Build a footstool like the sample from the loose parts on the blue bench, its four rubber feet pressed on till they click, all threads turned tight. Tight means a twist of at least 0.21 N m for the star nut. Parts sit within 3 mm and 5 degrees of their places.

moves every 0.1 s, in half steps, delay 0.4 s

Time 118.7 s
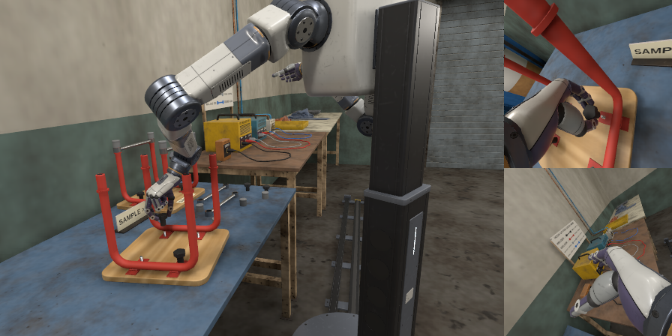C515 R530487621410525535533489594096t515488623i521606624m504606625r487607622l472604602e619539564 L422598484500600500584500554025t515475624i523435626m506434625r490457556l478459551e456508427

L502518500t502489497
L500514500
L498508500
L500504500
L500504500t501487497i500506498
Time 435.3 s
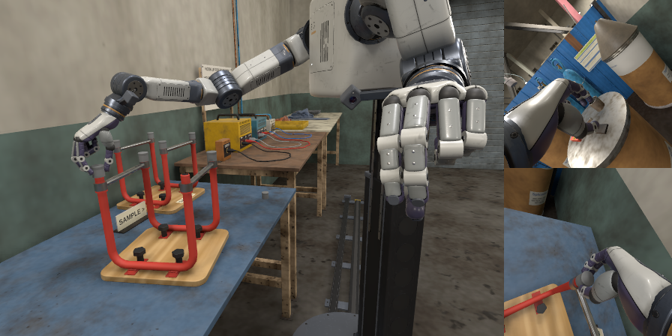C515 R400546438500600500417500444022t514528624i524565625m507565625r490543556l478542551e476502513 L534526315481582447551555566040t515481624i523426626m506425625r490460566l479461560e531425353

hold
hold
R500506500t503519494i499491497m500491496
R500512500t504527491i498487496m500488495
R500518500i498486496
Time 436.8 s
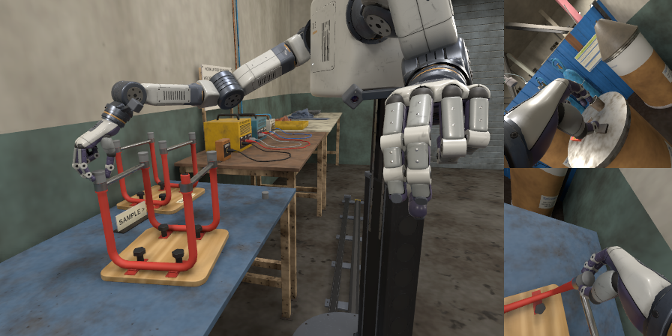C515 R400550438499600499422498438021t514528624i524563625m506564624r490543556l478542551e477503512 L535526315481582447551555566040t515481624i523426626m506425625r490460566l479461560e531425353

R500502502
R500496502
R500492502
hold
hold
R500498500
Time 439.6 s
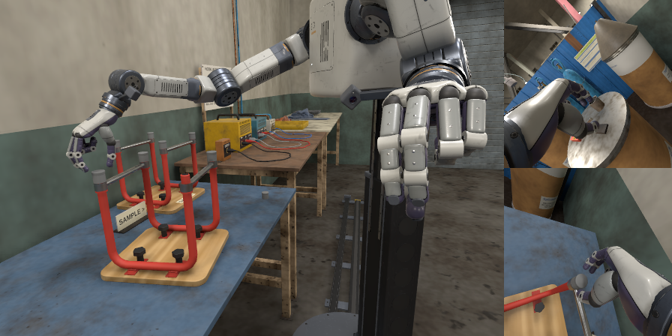C515 R400544438500600500422500438043t515518624i524575625m506576625r490540566l479539559e476500514 L534526315481582447551555566040t515481624i523426626m506425625r490460566l479461560e531425353

R518448530492486501500
R530436553486478501500t500499500
R543436578480474502500
R552442591476472504500
R560456600476474504500
R564466600476474504500
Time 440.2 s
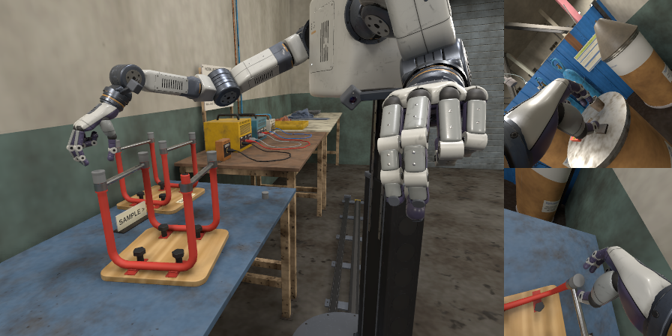C515 R402538440500600497425498434045t515517624i524577625m506577625r490540566l479539560e475500519 L534526314481582447551555567040t515481624i523426626m506425625r490460566l479461560e531425353

R568478600477476506500
R568488600479478508500e566522618
R569500602481480508500
R570510600483482509500
R572522597487486507500
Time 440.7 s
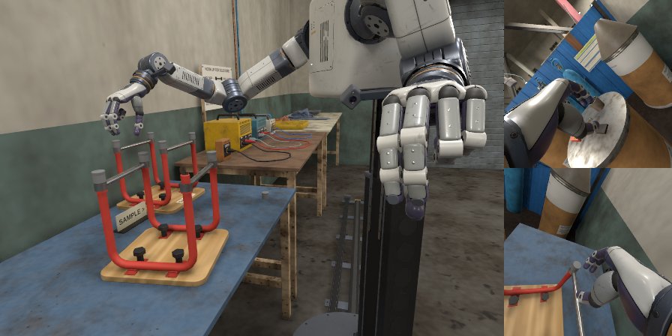C515 R415525462498597478441481421046t515517624i524577625m506578625r490540566l479539560e482509549 L534526315481582447551555566040t515481624i523426626m506425625r490460566l479461560e531425353

R570532594491490507500
R570542590495492508500
R569550586497494508500
R569556584501496508500
R567560580503496506500
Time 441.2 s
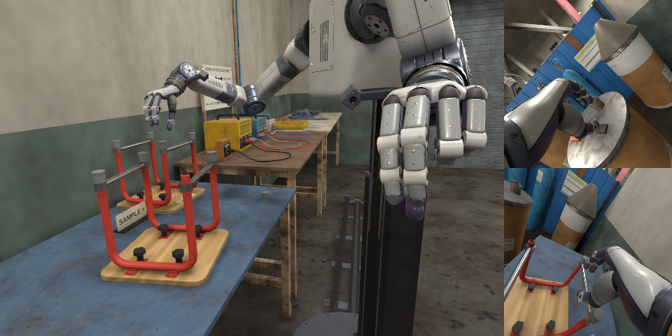C515 R434526489494592462458463417046t515517624i524577625m506578625r490540566l479539560e507513581 L534526315481582447551555566040t515481624i523426626m506425625r490460566l479461560e531425353

R566564578504498504500
R564568576506498505500
R564570574508500505500
R564572572508500503500
R564572570510500503500
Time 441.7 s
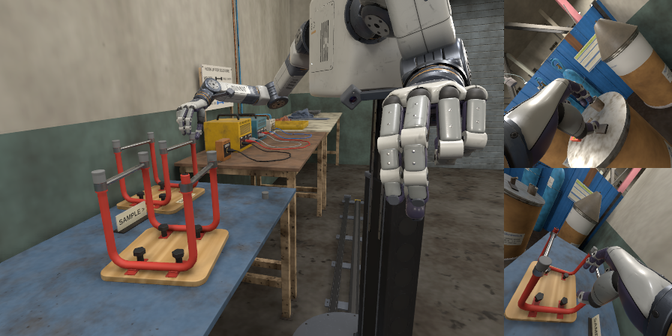C515 R450537508489592461464460416046t515517624i524577625m506578625r490540566l479539560e526509596 L534526315481582447551555566040t515481624i523426626m506425625r490460566l479461560e531425353

R562574570512500501500
R562574572512500501500
R562574570512498499500
R562572570512498499500
R560572569514498497500e549496496
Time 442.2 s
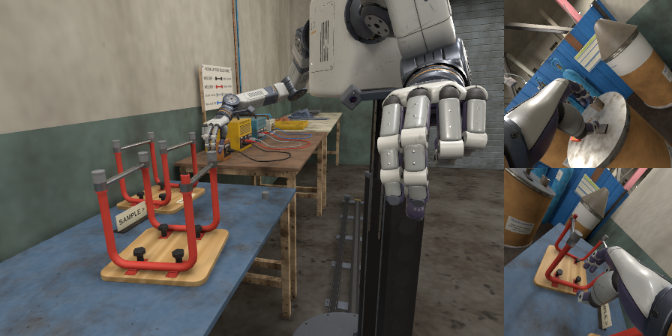C515 R466555527486593466465464414046t515517624i524577625m506578625r490540566l479539560e547502604 L534526315481582447551555566040t515481624i523426626m506425625r490460566l479461560e531425353

R560572571514496495500e540494497
R560572571516494495500e535496495
R560570571517494493500e531498495
R560570571517494491500e522498496
R560570573517494491500e514498497
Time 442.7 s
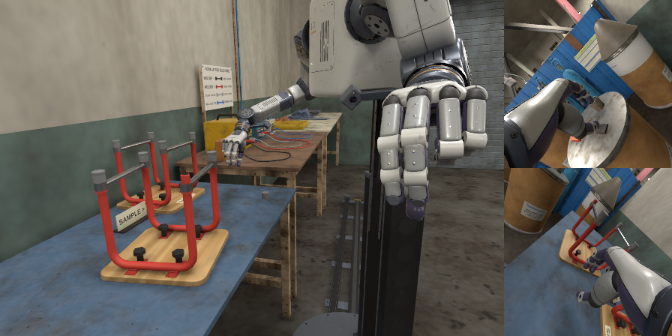C515 R482573545486596476466473410046t515517624i524577625m506578625r490540566l479539560e564502603 L534526315481582447551555566040t515481624i523426626m506425625r490460566l479461560e531425353

R558570573517492491500
R556566569515490489500
R549560562515490489500
R536546545511492493500
R522530528508494495500
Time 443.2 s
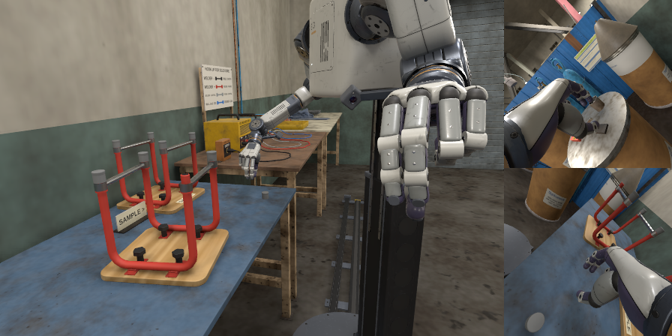C515 R497592564492599489470487406046t515517624i524577625m506578625r490540566l479539560e571502602 L534526315481582447551555566040t515481624i523426626m506425625r490460566l479461560e531425353

R511514513
R504504504502498498500
R500500500
hold
hold
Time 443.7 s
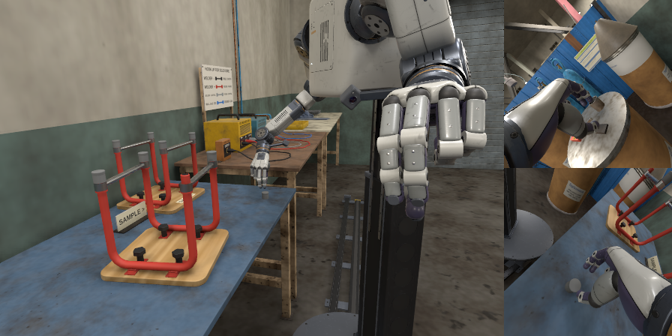C515 R508605578500600499476499403046t515517624i524577625m506578625r490540566l479539560e571504601 L534526315481582447551555566040t515481624i523426626m506425625r490460566l479461560e531425353

R500510500
R498520502
R498532502
R498536502
R500536502500500502500
R500530502
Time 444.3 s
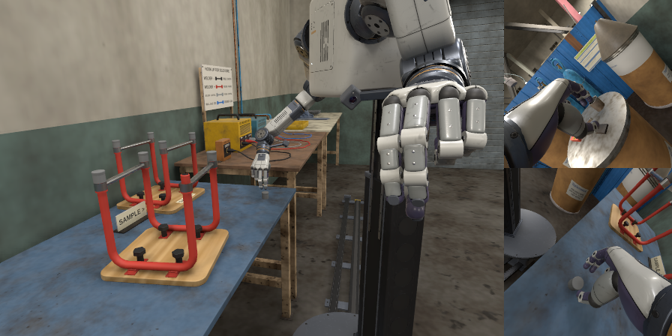C515 R509606579500600500477500403046t515517624i524577625m506578625r490540566l479539560e571504601 L534526315481582447551555566040t515481624i523426626m506425625r490460566l479461560e531425353

R500522500
R500516498
R500508500
hold
hold
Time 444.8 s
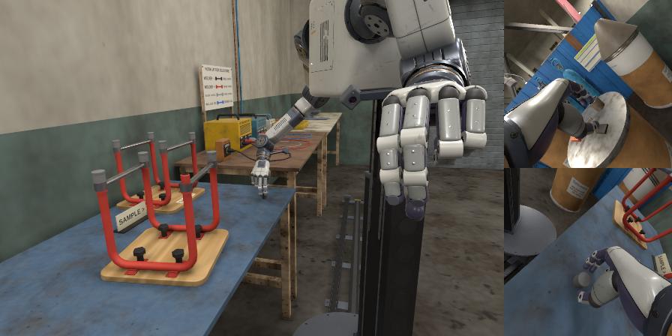C515 R508614579500600500477499403046t515517624i524577625m506578625r490540566l479539560e569511597 L534526315481582447551555566040t515481624i523426626m506425625r490460566l479461560e531425353

Rt500505500i500495500m500496500
R500500500
Rt500505500m500496500
Rt500504500i500495500m500496500
Rt500504500m500496500
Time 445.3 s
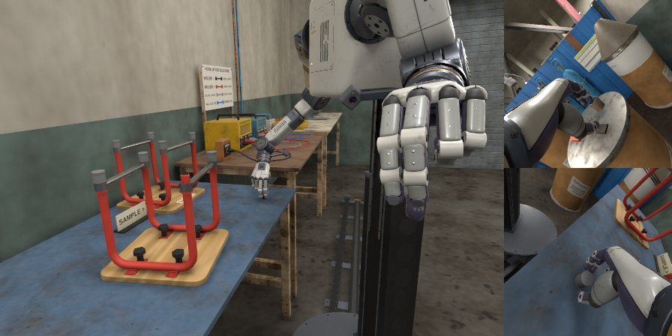C515 R509616579500600500477500403046t515517624i524577625m506578625r490540566l479539560e569513596 L534526315481582447551555566040t515481624i523426626m506425625r490460566l479461560e531425353

Rt500504500i500495500m500496500
Rt500504500i500495500m500496500
Rt500504500i500495500m500496500
Rt500504500i499495500m500496500
Rt500499500i499500500m500496501
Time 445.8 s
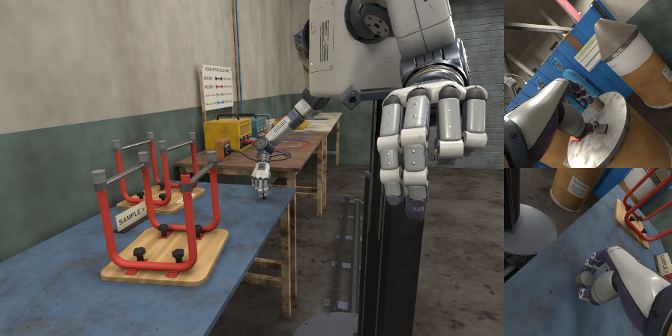C515 R509617579500600500477500403031t515524624i524569625m506571625r490540566l479539560e569513596 L534526315481582447551555566040t515481624i523426626m506425625r490460566l479461560e531425353

Rt500499500m500496501
Rm500495500
Rt501507499i500496499m500500499l500500499
Rt501511498i500495499m500500498r500500497l501501498
R500494500t501509498i500496499m500501499l501500497
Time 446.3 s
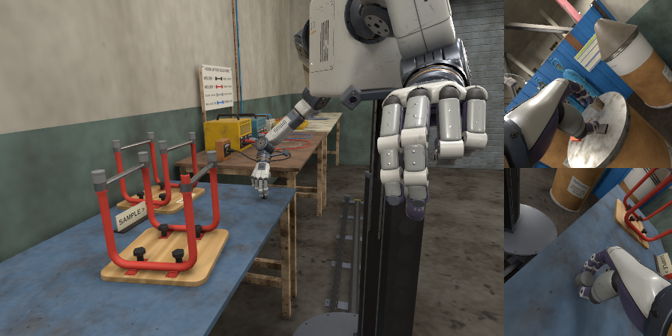C515 R509616579500600500477500403025t515525625i524566626m506565626r490540566l479539560e569513596 L534526315481582447551555566040t515481624i523426626m506425625r490460566l479461560e531425353

R500484500i499496499m500498499r500500497l501500497e499482512
R500470500t501507498i499494499m500497499r500500497l500500497
R500456500m500496499r500500497
R500452500t501508499r500500497l501501498
R500460500t501508498r500501497l501501498
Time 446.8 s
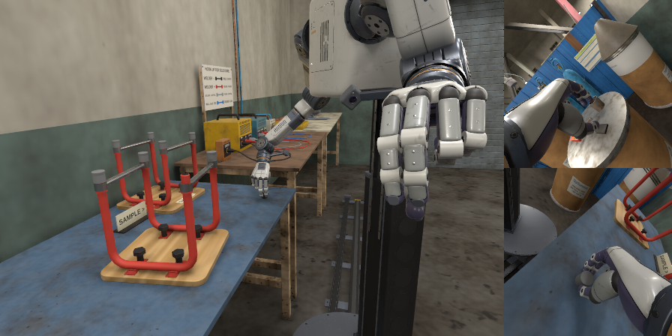C515 R509615579500600500477500403023t515528624i524566625m506565625r490540563l479539557e569511597 L534526315481582447551555566040t515481624i523426626m506425625r490460566l479461560e531425353

R500476498t501509498l501501498
Rr500501497l500500498
R500498500i499494498l500500498
Rr500501498l500501498
Rt501509498l500501499
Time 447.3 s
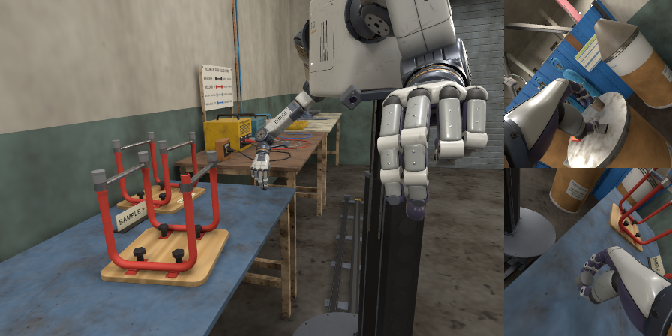C515 R509606579499600500477500403021t515528624i524565626m506564625r490540559l479540554e571504601 L534526315481582447551555566040t515481624i523426626m506425625r490460566l479461560e531425353

Rr500501499
Rm500497499r499502499l500501499
R498496496500498500500t502510498
R495488486500496502500
R489476465499492508500
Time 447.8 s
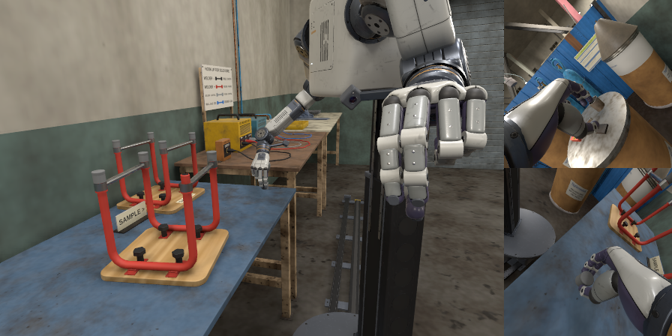C515 R509605579500600500477500403021t515528624i524564625m506564625r490542556l479541551e571503601 L534526315481582447551555566040t515481624i523426626m506425625r490460566l479461560e531425353

R483464438499488514500i499493498
R477456416498486518500t501510497m500496498e501484508
R474454401498486518500e495484510
R473452397498488520500e489490507
R473450395496488520500
R473450397496490518500
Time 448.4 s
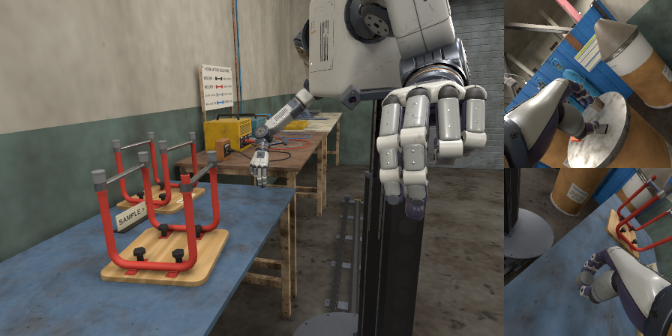C515 R506601572495600499482498402021t515529624i524565625m506564625r490543556l478542550e572501602 L534526315481582447551555566040t515481624i523426626m506425625r490460566l479461560e531425353

R473450395496490518500
R475450395495490516500
R475450397493490515500
R475448397493490513500
R477446398493490511500
